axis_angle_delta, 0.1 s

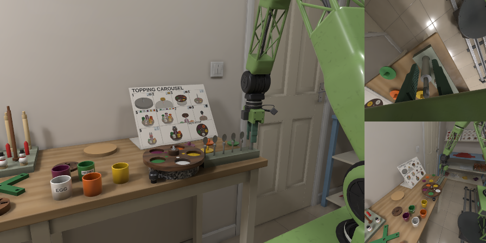R 611 -167 64, 0 0 -100, -93 37 0, 32. Base. Camera -107 529 376, 86 -45 -23, -46 -89 0

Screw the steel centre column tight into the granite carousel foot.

position: 0.0 0.0 0.0; rotation: 0.50 0.87 0.00 0.7; gripper: 0.0
base: 0.0 0.0 0.0
